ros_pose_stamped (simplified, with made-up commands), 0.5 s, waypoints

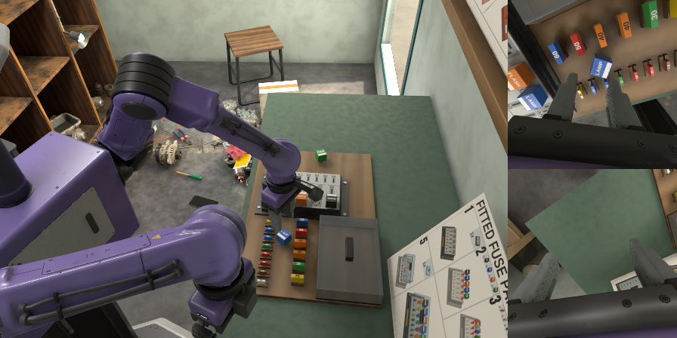R 489 2 293, 0 0 -100, 0 100 0, 94. L 398 368 94, 0 0 -100, -20 -98 0, 40. Base. Camera 701 -223 905, -39 61 -69, 88 47 -7
right_pose: {position: {x: 0.4890, y: 0.0019, z: 0.2929}, orientation: {x: -0.001, y: -1.000, z: 0.000, w: 0.000}}
right_gripper: {position: 0.0940}
left_pose: {position: {x: 0.3984, y: 0.3682, z: 0.0936}, orientation: {x: -0.995, y: 0.103, z: 0.002, w: 0.002}}
left_gripper: {position: 0.0397}
base: {forward: 0.0000, left: 0.0000, turn_left: 0.000}

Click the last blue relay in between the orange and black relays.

right_pose: {position: {x: 0.4895, y: 0.0023, z: 0.2927}, orientation: {x: -0.001, y: -1.000, z: 0.000, w: 0.000}}
left_pose: {position: {x: 0.4028, y: 0.3566, z: 0.0441}, orientation: {x: -0.987, y: 0.159, z: -0.001, w: 0.000}}
base: {forward: 0.0002, left: 0.0000, turn_left: 0.000}
